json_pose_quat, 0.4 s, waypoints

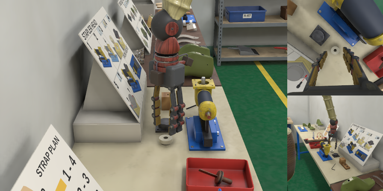R 605 205 865, 2 0 -100, -73 69 -1, 60. Base. Camera 583 1171 1355, 8 -92 -39, -100 -7 -3
{"arm": {"position": [0.605, 0.205, 0.865], "rotation": [0.008, -0.395, 0.919, -0.001], "gripper": 0.060}, "base": [0.000, 0.000, 0.000]}

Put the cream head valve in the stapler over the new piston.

{"arm": {"position": [0.606, 0.206, 0.828], "rotation": [0.008, -0.395, 0.919, 0.001], "gripper": 0.056}}
